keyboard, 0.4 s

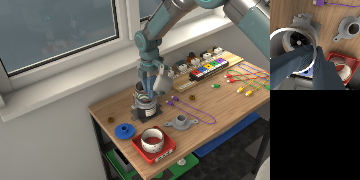R 15 650 805, 0 100 -1, 55 -1 -83, 4. Camera 783, -5 61 79, 100 8 0

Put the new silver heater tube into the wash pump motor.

> d2 w1 x4
